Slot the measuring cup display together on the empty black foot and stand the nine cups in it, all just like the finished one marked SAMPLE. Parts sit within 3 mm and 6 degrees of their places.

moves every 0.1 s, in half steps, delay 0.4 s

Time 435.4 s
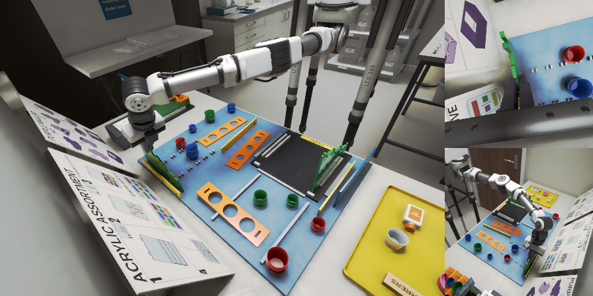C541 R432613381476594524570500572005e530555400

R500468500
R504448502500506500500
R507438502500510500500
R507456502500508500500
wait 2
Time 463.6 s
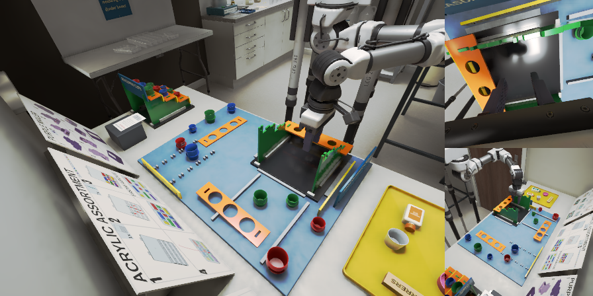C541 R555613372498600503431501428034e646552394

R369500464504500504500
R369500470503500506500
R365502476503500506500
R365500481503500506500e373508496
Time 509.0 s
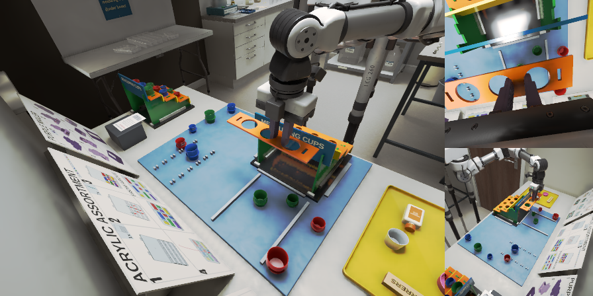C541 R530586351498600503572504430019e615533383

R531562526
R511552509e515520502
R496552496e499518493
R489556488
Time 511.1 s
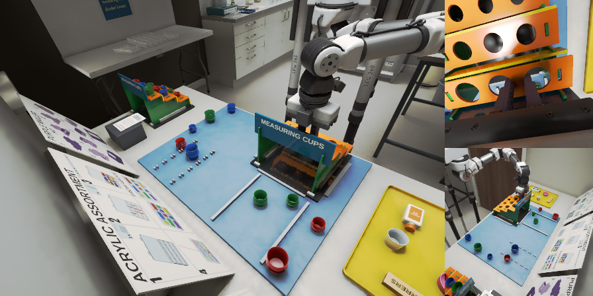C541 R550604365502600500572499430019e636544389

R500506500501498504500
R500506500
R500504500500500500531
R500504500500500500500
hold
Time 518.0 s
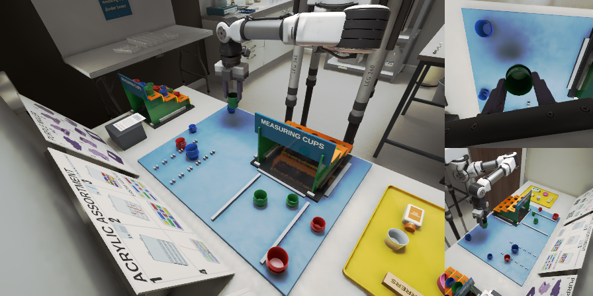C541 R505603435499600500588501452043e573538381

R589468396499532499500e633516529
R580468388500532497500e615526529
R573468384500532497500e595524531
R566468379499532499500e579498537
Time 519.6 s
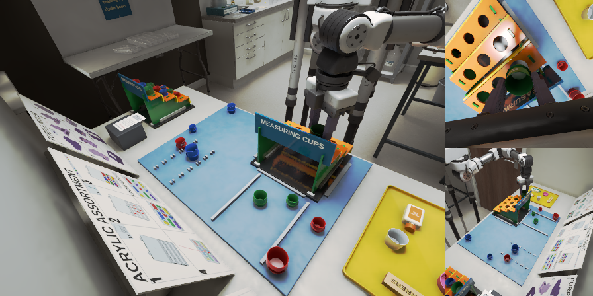C541 R555592360501600500531500405043e639545390

R501512499501500501500
R501518499
R501522499
R500524500
R500524500
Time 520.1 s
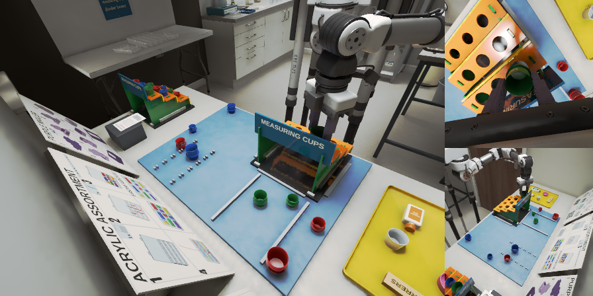C541 R556593360501600500531500405043e639546390

R500520500e500502500
R500514500
hold
R500502500
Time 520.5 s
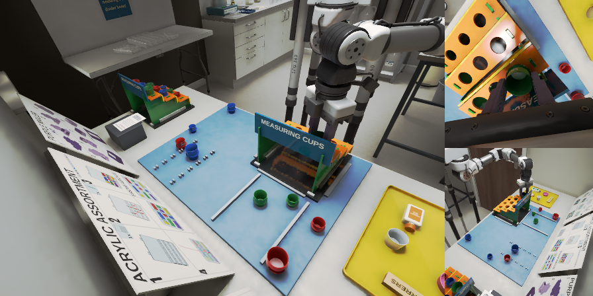C541 R556597360500600501531501405043e640549390

R500502500
hold
R500502500501500499510
R500502500501500499508
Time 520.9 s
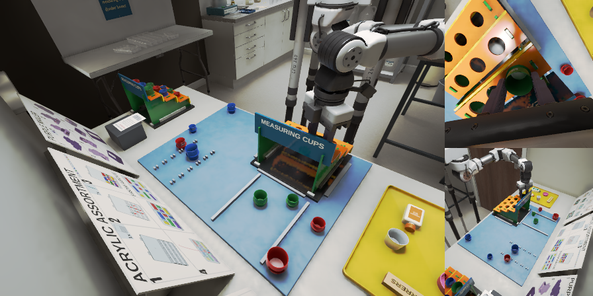C541 R556600360500600500531500405043e640549390

hold
hold
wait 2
R500496500
R500482500
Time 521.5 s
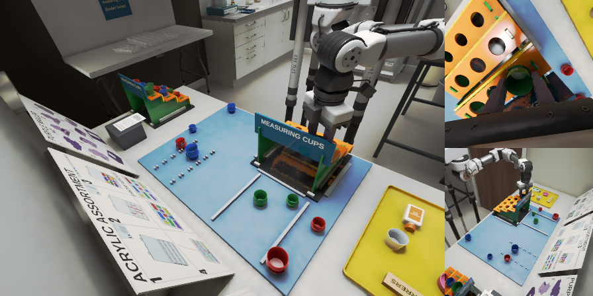C541 R556600360501600501531501405043e640549390

R499462501
R491436502500498500500
R480418507500496500515e477454499
R446416521500494500500e452444489
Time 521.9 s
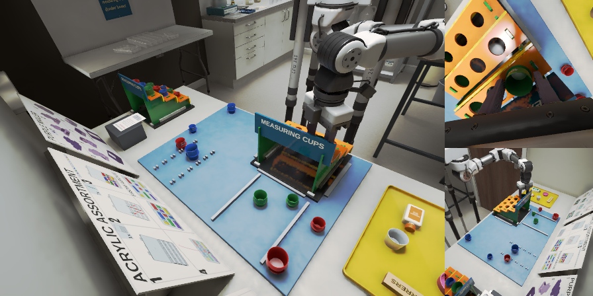C541 R556600360501600501531501405051e640549390

R413428532500490500500e426448477
R387458542500486500500e408460469
R377488546500484500500e397472469
R374510545500486500500e393484470
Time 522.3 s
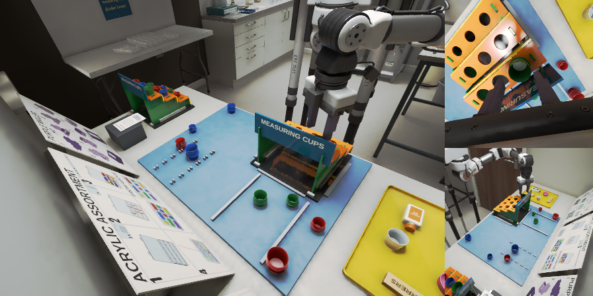C541 R554588360500600501532501405051e638543390

R374524545500486500500e389492475
R377534546499484501500e389500481
R377538546499484501500e389506487
R379542544499486501500e386510492
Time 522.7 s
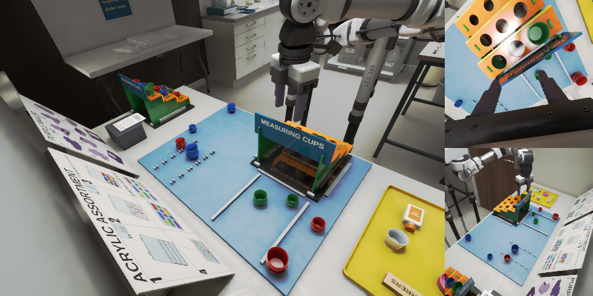C541 R533579368501600501541501409066e620534385

R379546544501486501500e385516498
R381550544501486501500e384522505
R383556543499486501500e386530511
R389566541499486501500e391536517
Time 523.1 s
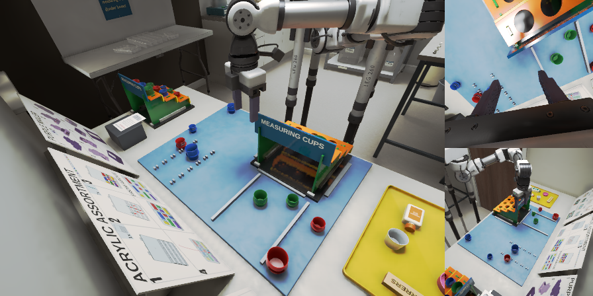C541 R507585378501600501551500414066e596534380

R396576537499488501500e398542521
R416586529500490503500e420546518
R436592522500492503500e435550515
R467580511e466542507
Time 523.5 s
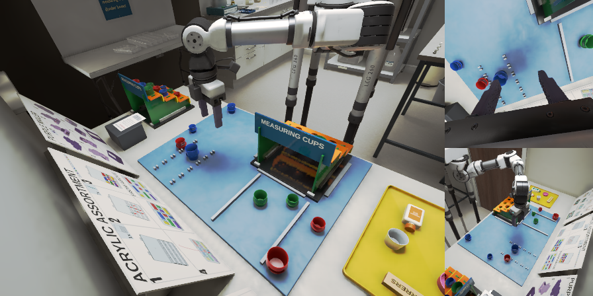C541 R483595387501600501559500419066e572538381

R487558504
R499530499
hold
R501500499500500500500
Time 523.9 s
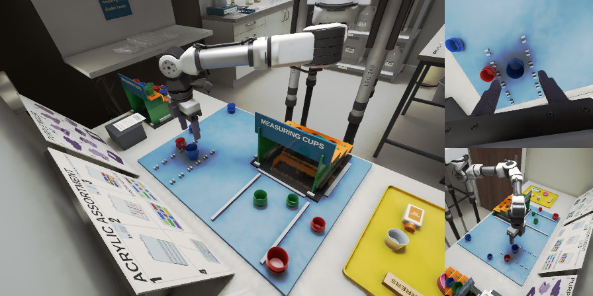C541 R465611393501600501565500424066e554547385

hold
R500502500
R500514500
R500526500
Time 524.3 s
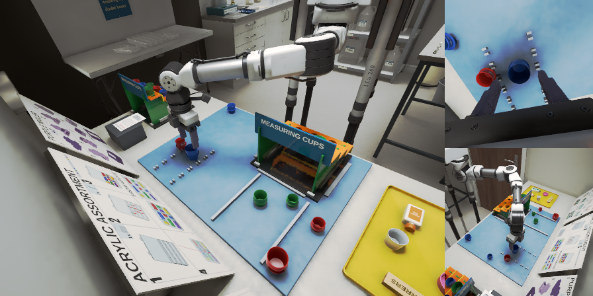C541 R463619394501600501565500424066e552551385

R501536499
R500538500
R500532500
R500522500
R500512500
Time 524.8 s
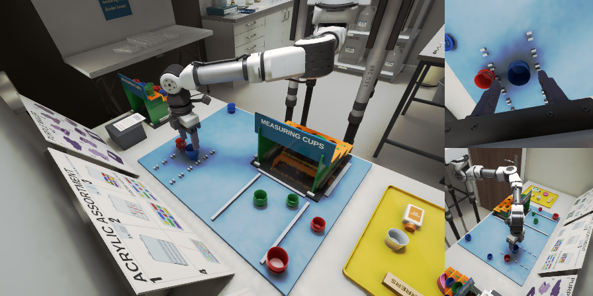C541 R463622394501600501566500424066e552553385

hold
R500500500
R500500500500500500472
Re499492501
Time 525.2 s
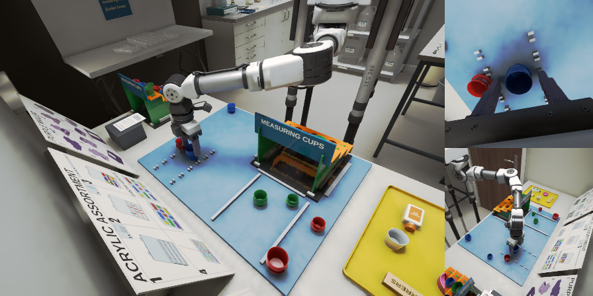C541 R463628394501600501565500424066e551556385

hold
R500498500
hold
hold
R501498499
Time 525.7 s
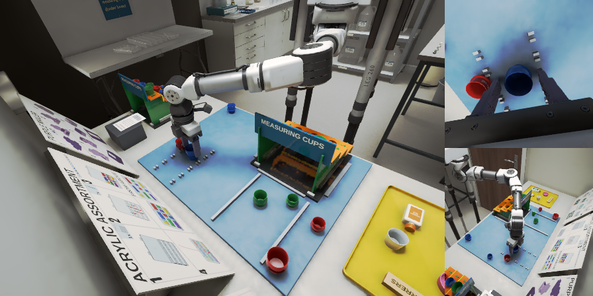C541 R463629394501600501566500424066e551556385

R501484501
R505464503499504499500
R523442517500514500500
R539434529500524500500
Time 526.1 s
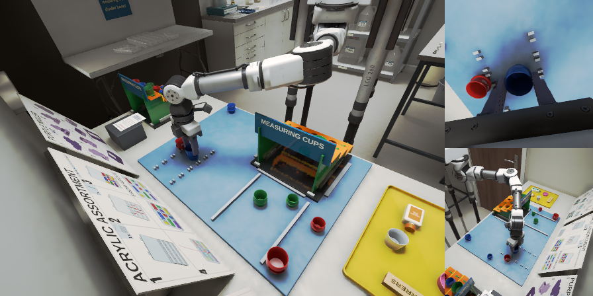C541 R463629394501600501566500424044e551556385

R533454524500520500500e530470492
R515482511e510482499
hold
R499502499
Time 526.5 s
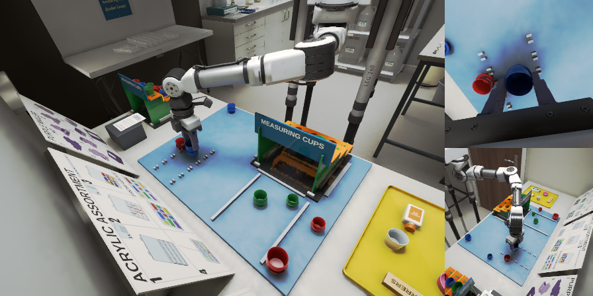C541 R465622395501600500562500422044e553552384

R499496499
R502482496500504500500
R508462488500512500500
R526440466500530500500
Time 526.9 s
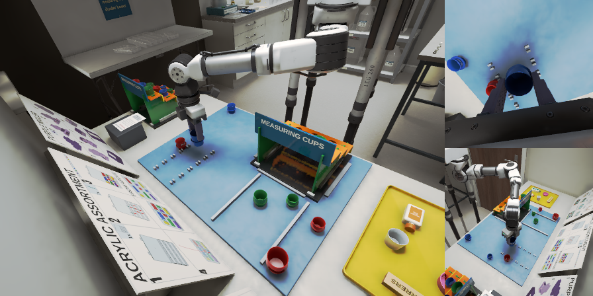C541 R469616398501600500555500417044e557548383

R543426443500548500500e550472487
R562422426500568500500e569470484
R575426419500582500500e579478483
R587430420500590500500e583484485
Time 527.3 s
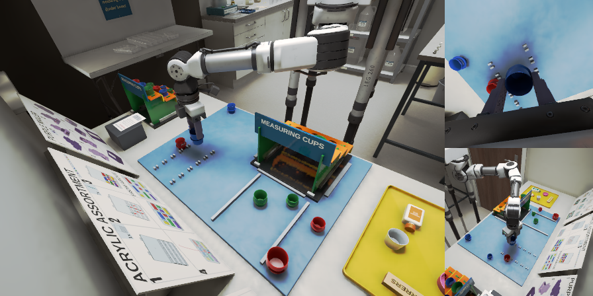C541 R470612397501600500552500415044e558547383

R593430427499594499500e587484489
R601430439499598499500e590486492
R608430449500600497500e591490497
R613434461501600499500e598494501
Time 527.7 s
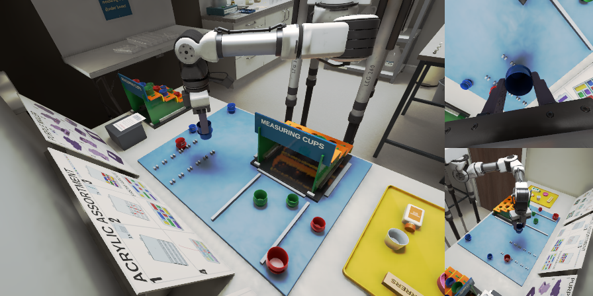C541 R481597383500600500510500400044e571542380

R618442473501600499500e600496507
R625454487500602500500e614484519
R629472500499602499500e616492525
R625508511499594499500e620500532
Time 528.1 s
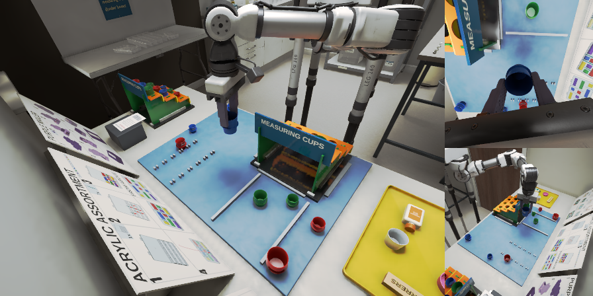C541 R502582370500600500444500417044e590539378

R611546516501582499500e612522532
R576576516501556499500e582542520
R539588511501530499500e546550507
R512578505501512499500
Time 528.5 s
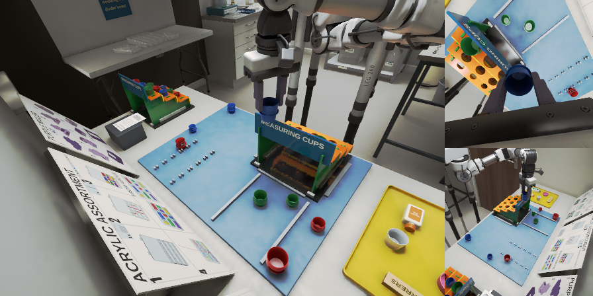C541 R528572367500600500403500474044e613537382

R504554502
R500528500
hold
hold
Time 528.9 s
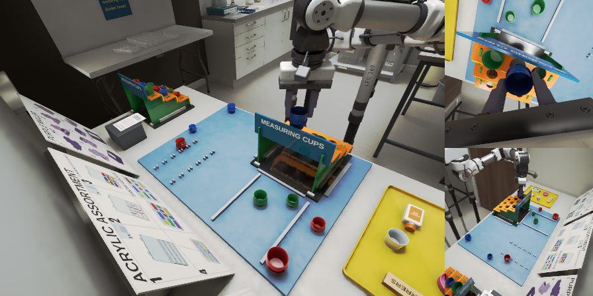C541 R544585370500600500401500516044e631544386

hold
R500504503
R500510503499500501500
R501518501
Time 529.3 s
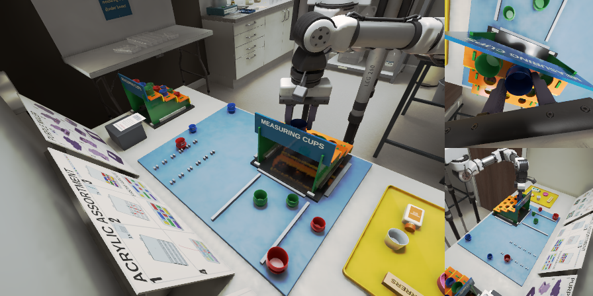C541 R545593370501600501402500518044e632548386

R500520500
R500522500
R500522500e503506500
R500520500e503506500
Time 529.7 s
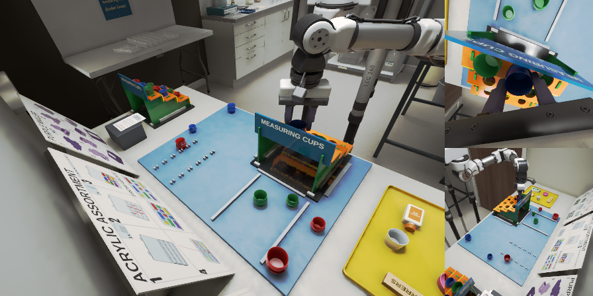C541 R545594370500600500402500518044e632549386

R500514500e503504500
hold
hold
hold
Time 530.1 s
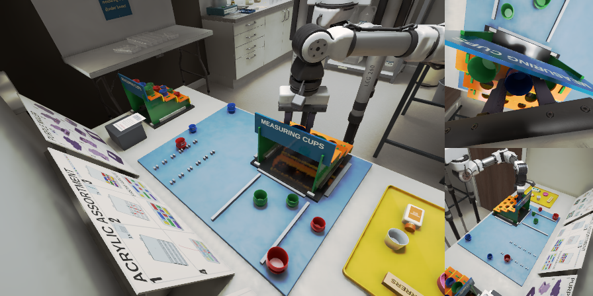C541 R545599370500600500402500518044e633551386

R500500500500500500510
R500500500500500500508
hold
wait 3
R500490500
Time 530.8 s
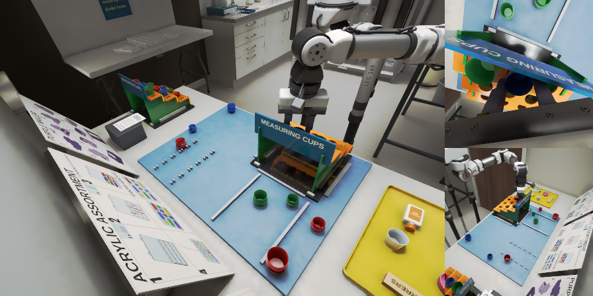C541 R545600370500600500402500518044e633552386

R500472500
R499446496500496500500
R496420490503486500500e490456504
R491412475503462500515e479444503
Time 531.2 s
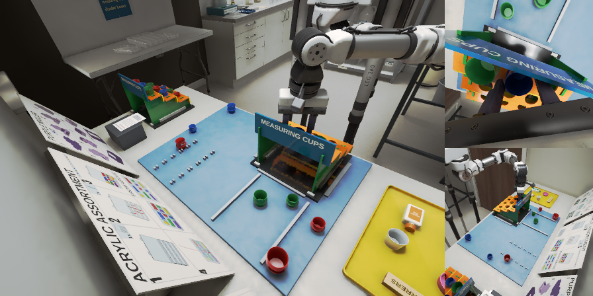C541 R545600370500600500402500518052e633552386

R484420458506432500500e465442499
R476444443508410500500e462452496
R474472438507400502500e463466495
R472498436505398503500e466482492
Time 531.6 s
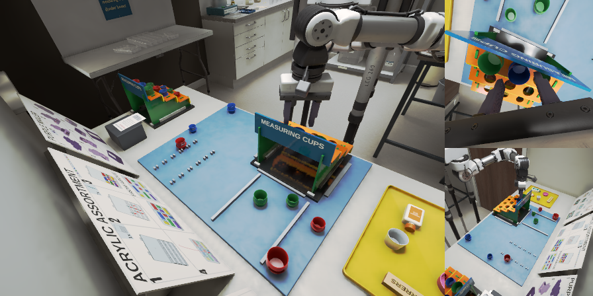C541 R544587369500600501401499511052e632547386

R472512436505398506500e472492493
R474522435505398506500e474496491
R474528435503398506500e476498492
R473534433501398507500e475502490
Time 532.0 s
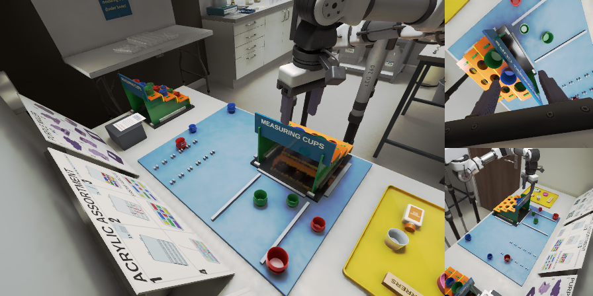C541 R540578357497600505414500449067e625537385

R473538433501398507500e476504492
R474542432500398508500e475506490
R473542430497398508500e474504491
R474544429495398507500e465504491
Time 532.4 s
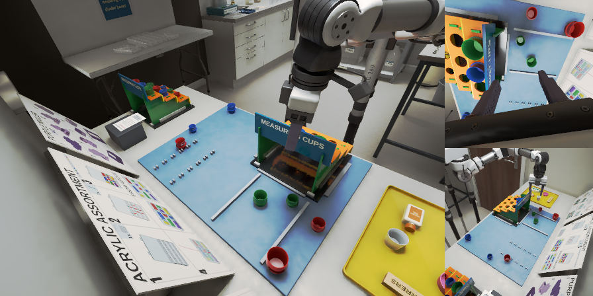C541 R534582344491599504470501405067e619536384

R476542431495398507500e458504489
R476542431494398505500e451504490
R478542431494398505500e441506488
R478544431493398504500e431512489
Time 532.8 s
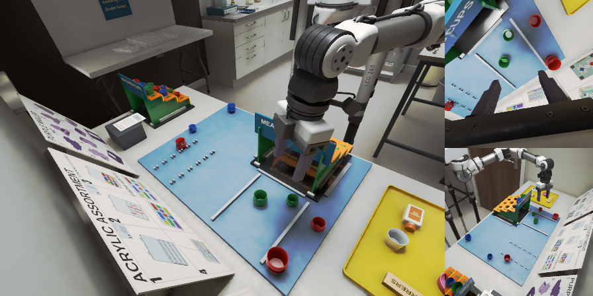C541 R529591330486599494542501409067e614537382

R480546432491398502500e420520488
R481558437492404500500e410532489
R483574442493412498500e405546493
R488578460494436500500
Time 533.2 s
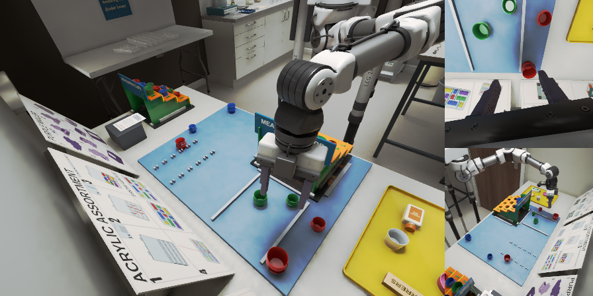C541 R524599315492598483592501461067e603538380

R493566480496466498500
R500544494
R500520500
hold
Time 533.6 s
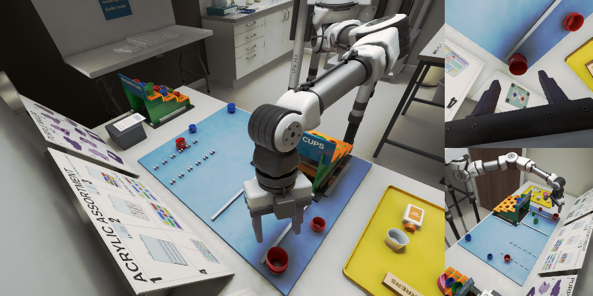C541 R520612303506597477597500525067e585544377

hold
R500514497
R503528495
R505538493
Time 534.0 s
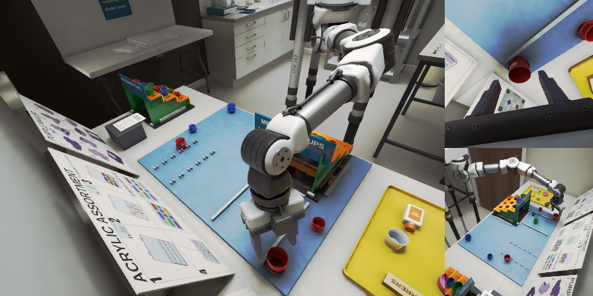C541 R520620301509597476594499534067e579550377

R503538492
R502530493
R500522494
R500510497
hold
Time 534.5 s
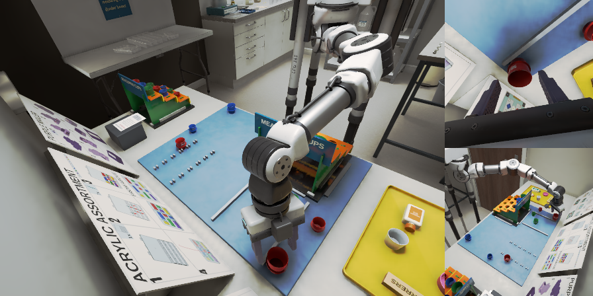C541 R521624300509597476594499533067e579553376

hold
R500500500500500500472
hold
hold
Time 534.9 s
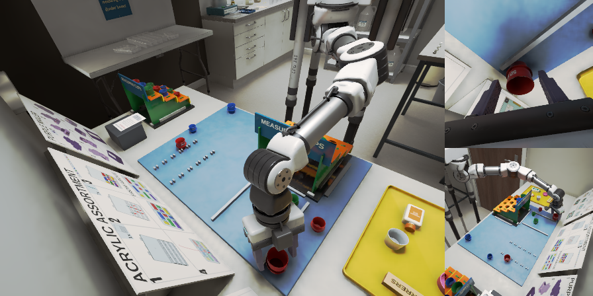C541 R521629299509597476594499533067e578557376

hold
hold
hold
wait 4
R500496500
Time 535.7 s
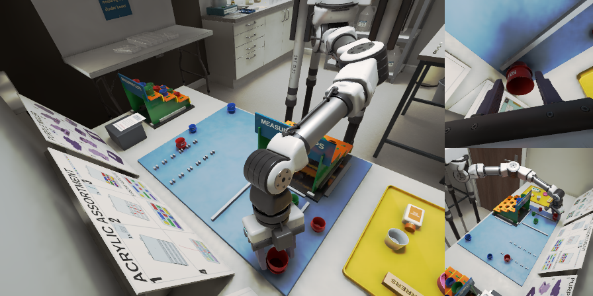C541 R521629299509597476594499533048e578557376

R500484500
R501464501e505474503
R502436509500506500500e517456504
R502420514500510500500e524448506
R504442513
hold
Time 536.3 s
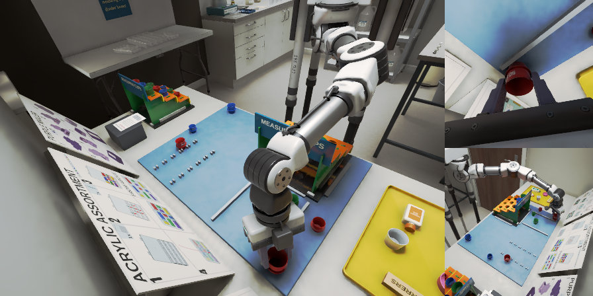C541 R521628299509597476594499533044e578556376

R500500500
hold
R500496500
R503482503500502500500
